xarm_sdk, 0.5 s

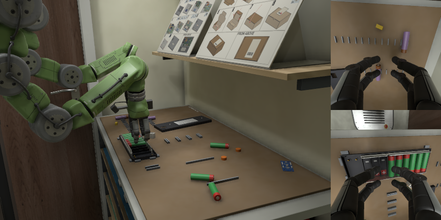R 405 -30 920, 5 21 -98, 3 98 21, 24, tips 19 -20 147, 18 20 146, -18 21 147, -18 -20 147. L 468 345 945, 0 0 -100, -2 100 0, 25, tips 18 21 147, 18 -20 147, -18 -21 147, -18 20 147. Base. Camera 183 -1042 1279, 29 92 -25, 95 -32 -5
right.set_servo_cartesian([405.2, -30.3, 920.5, 168.1, 2.3, 178.0])
right.set_gripper_position(162)
right.move_thumb(18.8, -19.8, 146.6)
right.move_index(18.4, 20.3, 146.1)
right.move_middle(-18.4, 20.9, 147.0)
right.move_ring(-18.4, -20.2, 146.5)
left.set_servo_cartesian([468.0, 344.8, 944.7, 179.9, 0.2, -179.0])
left.set_gripper_position(168)
left.move_thumb(18.3, 20.5, 146.5)
left.move_index(18.4, -20.4, 146.5)
left.move_middle(-18.4, -20.7, 147.0)
left.move_ring(-18.4, 20.0, 146.9)
base.move(0.0, 0.0, 0.0)

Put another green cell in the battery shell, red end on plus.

right.set_servo_cartesian([450.0, -154.7, 933.5, 177.9, 14.3, 164.8])
right.set_gripper_position(163)
right.move_thumb(18.9, -19.9, 146.6)
right.move_index(18.4, 20.7, 146.1)
right.move_middle(-18.4, 20.5, 146.9)
right.move_ring(-18.4, -20.1, 146.6)
left.set_servo_cartesian([468.0, 344.7, 944.7, 179.9, 0.2, -179.0])
left.set_gripper_position(167)
left.move_thumb(18.3, 21.1, 147.0)
left.move_index(18.4, -20.1, 146.4)
left.move_middle(-18.4, -20.6, 147.0)
left.move_ring(-18.4, 19.9, 146.9)
base.move(-0.2, 0.0, 0.0)
